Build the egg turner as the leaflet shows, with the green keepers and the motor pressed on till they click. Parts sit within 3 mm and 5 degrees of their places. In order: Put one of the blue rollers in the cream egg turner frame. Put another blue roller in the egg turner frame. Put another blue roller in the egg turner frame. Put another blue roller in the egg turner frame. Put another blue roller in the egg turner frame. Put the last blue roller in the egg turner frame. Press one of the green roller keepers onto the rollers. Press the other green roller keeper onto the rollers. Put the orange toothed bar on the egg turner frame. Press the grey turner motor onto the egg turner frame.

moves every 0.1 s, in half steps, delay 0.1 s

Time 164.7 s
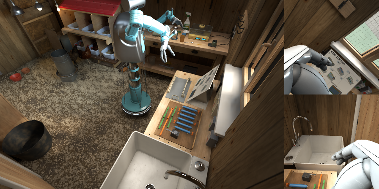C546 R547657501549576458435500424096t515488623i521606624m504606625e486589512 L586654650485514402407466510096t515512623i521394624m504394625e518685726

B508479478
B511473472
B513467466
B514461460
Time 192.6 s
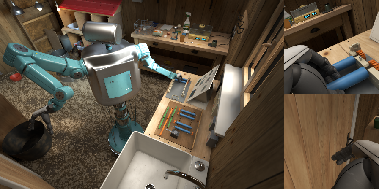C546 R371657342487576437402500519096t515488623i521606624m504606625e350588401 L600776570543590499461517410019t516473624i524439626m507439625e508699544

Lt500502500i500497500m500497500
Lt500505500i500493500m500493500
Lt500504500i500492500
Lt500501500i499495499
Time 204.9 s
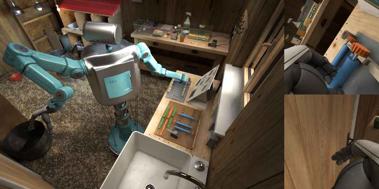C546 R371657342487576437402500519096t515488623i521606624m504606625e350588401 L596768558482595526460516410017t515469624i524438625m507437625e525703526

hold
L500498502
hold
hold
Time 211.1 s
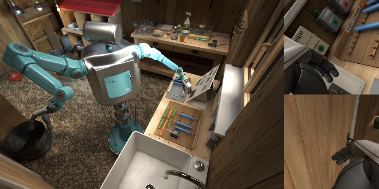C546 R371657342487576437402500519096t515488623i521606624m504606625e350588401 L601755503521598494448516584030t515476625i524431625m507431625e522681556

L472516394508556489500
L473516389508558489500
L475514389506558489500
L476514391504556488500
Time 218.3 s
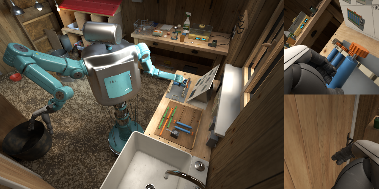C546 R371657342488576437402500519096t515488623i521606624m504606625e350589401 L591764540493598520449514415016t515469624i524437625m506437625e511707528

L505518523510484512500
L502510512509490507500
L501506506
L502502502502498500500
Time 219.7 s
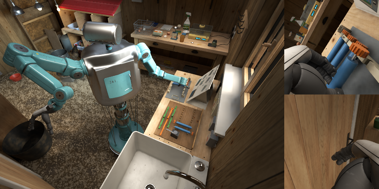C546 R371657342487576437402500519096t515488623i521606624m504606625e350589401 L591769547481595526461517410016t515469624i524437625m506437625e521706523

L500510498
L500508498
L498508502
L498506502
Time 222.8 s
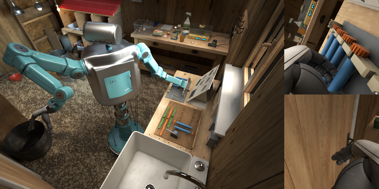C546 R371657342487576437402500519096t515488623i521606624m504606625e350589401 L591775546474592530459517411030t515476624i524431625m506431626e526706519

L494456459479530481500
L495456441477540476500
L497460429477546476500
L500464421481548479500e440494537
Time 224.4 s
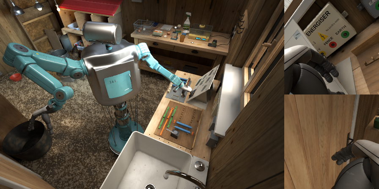C546 R371657342487576437402500519096t515488623i521606624m504606625e350588401 L597749484517598504404516522030t515476624i524431625m506431626e518696543

L507498430506556513500
L502500434504556513500
L500504435502556512500
L495508439498556510500
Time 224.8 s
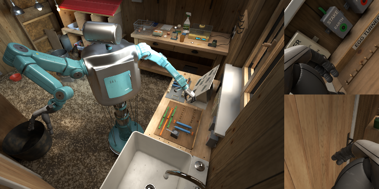C546 R371657342487576437402500519096t515488623i521606624m504606625e350588401 L598749469510599505420505559030t515476624i524431625m506431626e536685542

L491510440497556508500
L485514441493556503500
L482516445492556499500
L481520453488552496500
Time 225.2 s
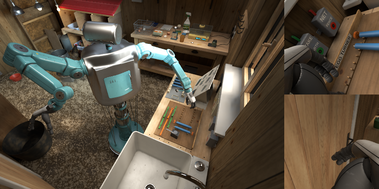C546 R371657342487576437402500519096t515488623i521606624m504606625e350588401 L596751456506600500450503587030t515476624i524431625m506431626e551674535

L480520457489546494500
L474522456488546488500
L465526452484550483500
L461532451483552481500
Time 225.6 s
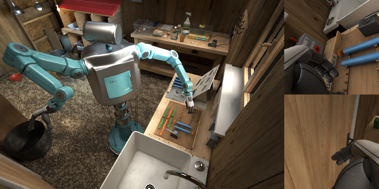C546 R371657342487576437402500519096t515488623i521606624m504606625e350588401 L592755446510599490484511598030t515476624i524431625m506431626e555674528

L459534451483552479500
L461534453485548477500
L464532458487542478500
L469526467491534482500
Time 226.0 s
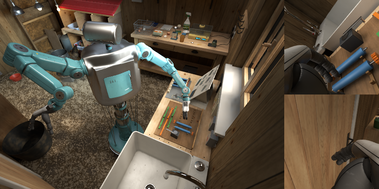C546 R371657342487576437402500519096t515488623i521606624m504606625e350588401 L584762435517595474522522595030t515476624i524431625m506431626e546690521

L477520476494524487500
L488512488495514493500
L495506495
hold
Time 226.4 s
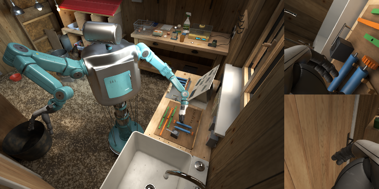C546 R371657342487576437402500519096t515488623i521606624m504606625e350588401 L580766429521591465542524587030t515476624i524431625m506431626e542696515

hold
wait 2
L505512495502500498500
L508524489
L508530485
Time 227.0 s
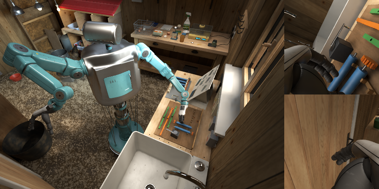C546 R371657342488576437402500519096t515488623i521606624m504606625e350588401 L580768429521591465542524587030t515476624i524431625m506431626e542696514

L508532485
L508530489
L505524491
L503514494
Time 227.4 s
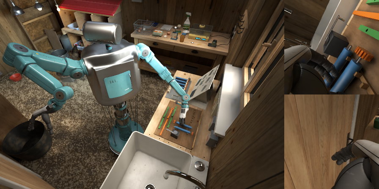C546 R371657342487576437402500519096t515488623i521606624m504606625e350588401 L582774426521591465543524587030t515476624i524431625m506431626e541699505

hold
hold
Lt500497500i500503500m500503500
Lt500495500i500505500m500506500
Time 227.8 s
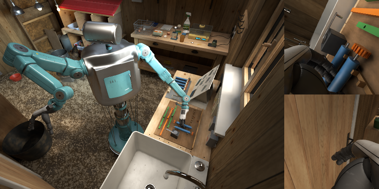C546 R371657342487576437402500519096t515488623i521606624m504606625e350588401 L582776425521591465542524587030t515476624i524431625m506431626e541699502

Lt500495500i500505500
Lt500495500i500505500m500506500
Lt500496500i500505500m500506500
Lt500498500i500501500m500501499
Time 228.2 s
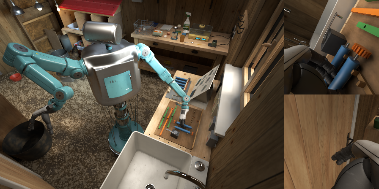C546 R371657342487576437402500519096t515488623i521606624m504606625e350588401 L582776425521591465542524587019t515471625i524436626m506436626e541699502

Lt500496499i500502499m500502498
Lt501491497i499504498m500504497
Lt501488496i499506498m500507497
Lt501490497
Li499506498
L500500500
hold
L500496500
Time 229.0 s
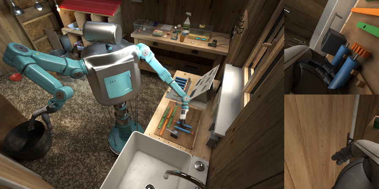C546 R371657342487576437402500519096t515488623i521606624m504606625e350588401 L582776425521591465542523587017t516469624i524437625m507437625e541699502

L502480502
L505460505502496502500
L512448514508482511500
L521442521513468520500e540456557
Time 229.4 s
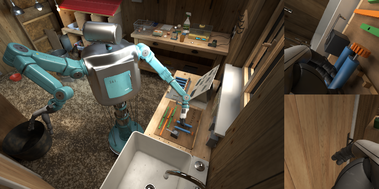C546 R371657342487576437402500519096t515488623i521606624m504606625e350588401 L583772426521592466541523588017t516469624i524437625m507437625e542698506

L528446531517458523500
L527452537517452523500
L522458538517450521500
L518462539516450517500e535434538
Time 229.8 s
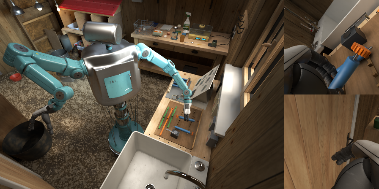C546 R371657342487576437402500519096t515488623i521606624m504606625e350589401 L587761433515597482512516598017t516469624i524437625m507437625e551687518

L516466541512450512500e516454539
L514470543511450508500e498476540
L513474547509448505500
L512476550508444501500
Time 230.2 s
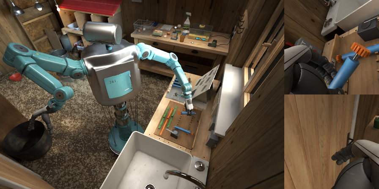C546 R371657342487576437402500519096t515488623i521606624m504606625e350589401 L590754442510599496476506597017t516469624i524437625m507437625e554677527

L508480556507442497500
L507482560503442492500
L505486561499442492500
L502490565498442490500t500489497i499505499m499506498
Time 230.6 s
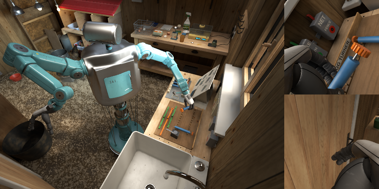C546 R371657342487576437402500519096t515488623i521606624m504606625e350589401 L592749454511599504439503579017t516469624i524437625m507437625e546680536

L498496568496444489500
L495500570492444487500
L493504572490444486500
L493506574488446488500
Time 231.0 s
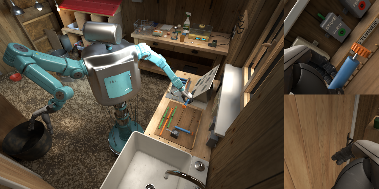C546 R371657342488576437402500519096t515488623i521606624m504606625e350589401 L592747468517598506413512548017t515469624i524437625m506438625e530691542

L492510578485448490500
L492514580483448489500e413530501
L491516582483446491500e420526496
L493518586484446496500e429522489
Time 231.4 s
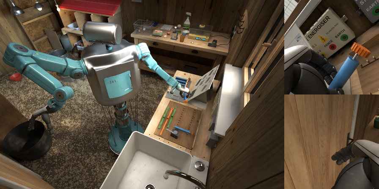C546 R371657342488576437402500519096t515488623i521606624m504606625e350589401 L591749485523597503403523509017t515469624i524437625m506438625e510699543

L495522588486446500500e444520483
L497524587490446502500e461518480
L499524585493444507500e480518475
L501526583496444512500e498518471
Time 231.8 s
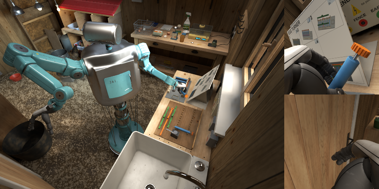C546 R371657342488576437402500519096t515488623i521606624m504606625e350589401 L589753503523597502408523468017t515469624i524437625m506438625e498703540

L504528578502446514500e515518468
L505528574507448517500
L502528567513450520500
L499528559517450523500
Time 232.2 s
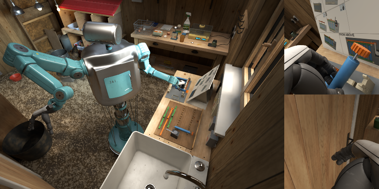C546 R371657342488576437402500519096t515488623i521606624m504606625e350589401 L589759520511599509426514434017t515469624i524437625m506438625e500706534

L499526548517456521500
L498522538518464517500
L496518528516472513500
L495516519513478510500
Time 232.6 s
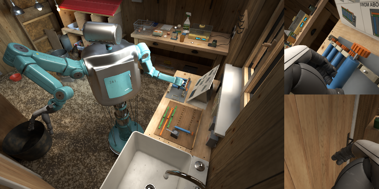C546 R371657342488576437402500519096t515488623i521606624m504606625e350589401 L588765532492598520449514415017t515469624i524437625m506438625e510709525

L496512516509484507500
L496510510507490505500
L497504506504494503500
hold
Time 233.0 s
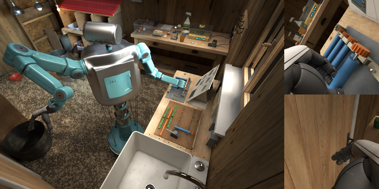C546 R371657342488576437402500519096t515488623i521606624m504606625e350589401 L586768536483595526460517410017t515469624i524437625m506438625e516709521

L500500500
hold
Lt500489497m500505499
L500506500502502500500
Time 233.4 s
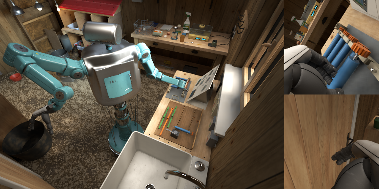C546 R371657342487576437402500519096t515488623i521606624m504606625e350589401 L586768536482595526461517410017t515469624i524437625m506437625e516709521

L502512502
L502514502500502500500
L500510500
L498508500
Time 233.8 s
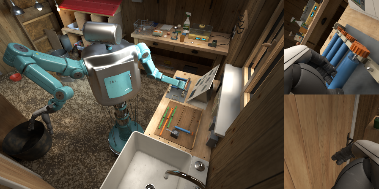C546 R371657342487576437402500519096t515488623i521606624m504606625e350589401 L586770536482595527459518410017t515469624i524437625m506437626e516709520

L496506501
L496506501
L498508502
L500512500501500504500
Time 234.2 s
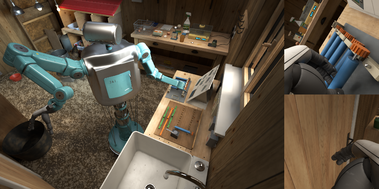C546 R371657342487576437402500519096t515488623i521606624m504606625e350589401 L586772536483595527459518410017t515469624i524437625m506437626e516709520

L502516498503500509500
L502518498505500509500
L502516498503500507500
L502510500501500504500
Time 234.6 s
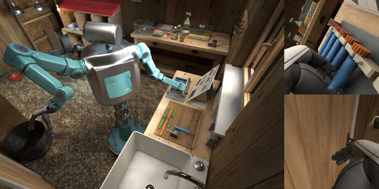C546 R371657342487576437402500519096t515488623i521606624m504606625e350589401 L586775536477593529458518411017t515469624i524437625m506437626e519709518

hold
hold
Lt500490498
Lt500496499i500502499m500502499
Lt500501500i500499500m500499500
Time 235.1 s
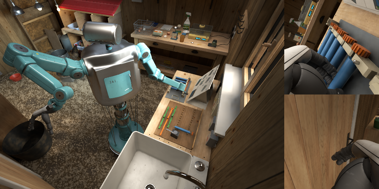C546 R371657342488576437402500519096t515488623i521606624m504606625e350589401 L586776536476593529458517411017t515469624i524437625m506437626e520708517

hold
Lt500501500i500498500m500498500
Lt500502500i500498500m500498500
Lt500504500i500496500m500496500
Lt500505500i500496500m500495500
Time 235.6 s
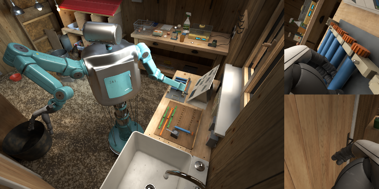C546 R371657342487576437402500519096t515488623i521606624m504606625e350589401 L586776536476593529458517411021t515471624i524435625m506435626e520709517

Lt500503500
hold
hold
Lm500500499
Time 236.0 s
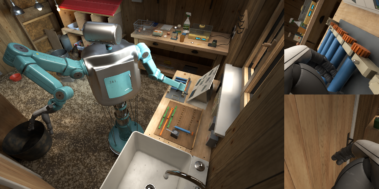C546 R371657342487576437402500519096t515488623i521606624m504606625e350589401 L586776536476593529458517411029t514475624i524431625m506430626e520709517

hold
hold
hold
hold
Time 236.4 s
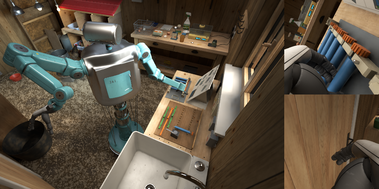C546 R371657342487576437402500519096t515488623i521606624m504606625e350589401 L586776536476593529458517411030t514476624i524431625m506430625e520709517

Lt501500500
hold
hold
hold
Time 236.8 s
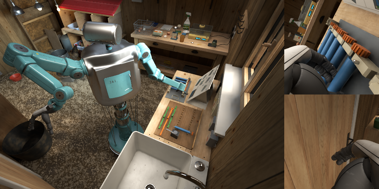C546 R371657342487576437402500519096t515488623i521606624m504606625e350589401 L586776536476593529458517411030t515476624i524431625m506430625e520709517

hold
hold
hold
hold
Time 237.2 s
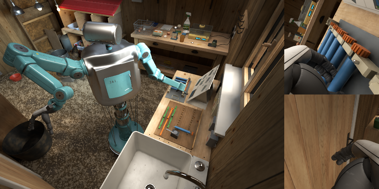C546 R371657342487576437402500519096t515488623i521606624m504606625e350589401 L586776536476593529458517411030t515476624i524431625m506430625e520709517

hold
L500480498500502498500
L499460494497506495500
L497452477488516488500e455502540
L494454459479528481500e436502547
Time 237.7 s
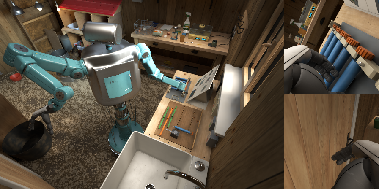C546 R371657342487576437402500519096t515488623i521606624m504606625e350589401 L586772535478593529457517412030t515476624i524431625m506430625e518709519

L491456440475538476500e429500544
L491458428477544476500e431496538
L494462418481548477500e444494534
L497466413485550479500e459490530
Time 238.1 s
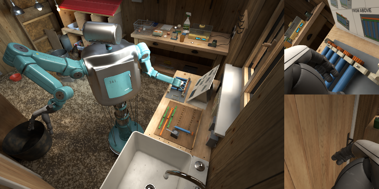C546 R371657342487576437402500519096t515488623i521606624m504606625e350588401 L586762523500599516438513423030t515476624i524431625m506430625e504709528

L498468411491552482500e476488527
L500468409496554485500
L502470407500556490500
L504472408503556492500
